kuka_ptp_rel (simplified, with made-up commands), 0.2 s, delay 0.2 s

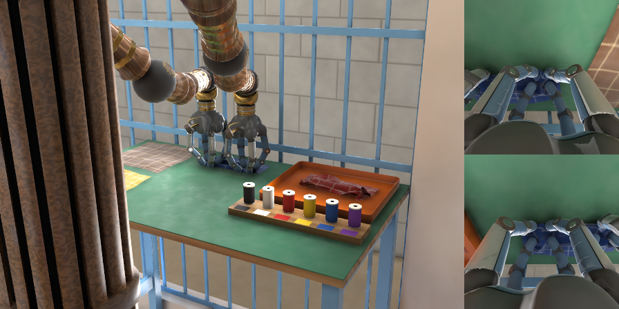R joints -28 52 14 24 -11 -75 -23, 780 84 -1, 0 0 -100, 70 72 1, 37, tips 0 -27 179, 26 -1 179, 3 29 179, -29 0 178. L joints -31 43 63 61 -37 -84 -65, 769 226 -1, 1 -1 -100, -71 70 -1, 33, tips 0 23 179, 24 1 180, 2 -29 179, -25 0 179. Torso joints 515. Base. Camera -643 -751 618, 80 50 -33, 52 -85 -2

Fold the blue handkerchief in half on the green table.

R: PTP_REL {A1 0.04, A2 0.29, A3 0.42, A4 -0.47, A5 -0.43, A6 0.20, A7 -0.02}
R: GRIP(29.9)
R: SET_thumb({thumb_x 0.0, thumb_y 2.6, thumb_z 0.0})
R: SET_index({index_x -1.3, index_y 0.7, index_z -0.2})
R: SET_middle({middle_x 0.1, middle_y 3.6, middle_z -0.2})
R: SET_ring({ring_x 2.4, ring_y -0.1, ring_z 0.0})
L: PTP_REL {A1 0.34, A2 0.22, A3 -0.12, A4 -0.50, A5 -0.15, A6 0.19, A7 0.07}
L: GRIP(25.3)
L: SET_thumb({thumb_x 0.0, thumb_y -4.0, thumb_z 0.1})
L: SET_index({index_x -2.3, index_y 0.0, index_z -0.2})
L: SET_ring({ring_x 3.1, ring_y 0.0, ring_z 0.2})
